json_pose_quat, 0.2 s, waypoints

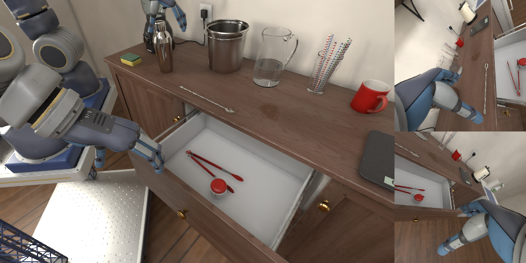R 501 -340 449, 0 0 -100, 100 0 0, 81, tips 13 -10 103, 18 89 104, 3 90 105, -11 90 102. L 560 109 516, 0 0 -100, -100 0 0, 81, tips 13 10 103, 18 -89 104, 3 -89 105, -11 -90 102. Camera 609 -559 719, 3 71 -70, 100 -7 -3
{"right": {"position": [0.501, -0.340, 0.449], "rotation": [0.000, -0.707, -0.707, 0.000], "gripper": 0.081, "thumb": [0.013, -0.010, 0.103], "index": [0.018, 0.089, 0.104], "middle": [0.003, 0.090, 0.105], "ring": [-0.011, 0.090, 0.102]}, "left": {"position": [0.560, 0.109, 0.516], "rotation": [0.000, 0.707, -0.707, 0.000], "gripper": 0.081, "thumb": [0.013, 0.010, 0.103], "index": [0.018, -0.089, 0.104], "middle": [0.003, -0.089, 0.105], "ring": [-0.011, -0.090, 0.102]}}

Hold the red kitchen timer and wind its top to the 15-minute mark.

{}
